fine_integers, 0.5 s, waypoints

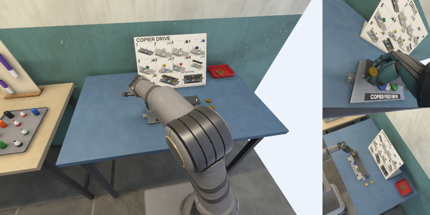R 515 120 76, -1 1 -100, 89 -46 -1, 31, tips 13 17 105, 20 61 105, 5 60 105. Base. Head -9 47. Camera 18 146 573, 68 -11 -73, -16 -99 0
51535,11976,7551,-26704,-16316,123,3054,1311,1737,10468,2029,6056,10501,477,6046,10490,0,0,0,-1609,8140

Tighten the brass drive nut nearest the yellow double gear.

51856,11992,7689,-15863,-27049,-5,3104,1292,1672,10469,2028,6110,10500,579,6127,10493,-26,27,-9,-1611,8139
